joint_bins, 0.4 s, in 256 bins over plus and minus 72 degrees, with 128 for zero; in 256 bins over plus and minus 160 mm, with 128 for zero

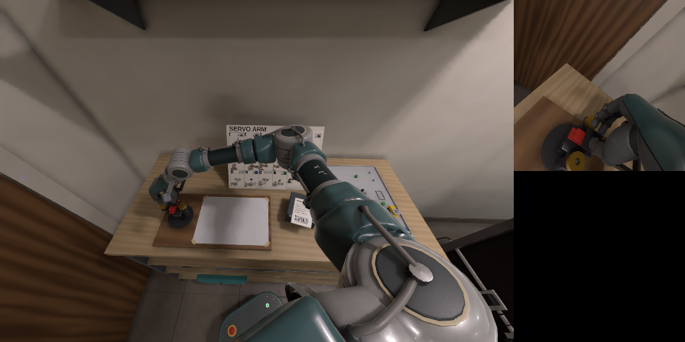R joints 74 24 -93 87 70 -42 9, 561 85 141, 1 1 -100, 52 86 2, 14, tips 15 35 124, 25 67 127, 7 62 126, -9 40 66, -21 39 60. Torso joints 783. Base. Head -29 50. Camera 117 -41 701, 56 -31 -77, -49 -87 0

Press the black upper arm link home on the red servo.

129 129 129 130 129 127 128 69 128 126 128 127 122 127 128 126 127 128 128 128 128 128 128 128 128 128 128 128 128
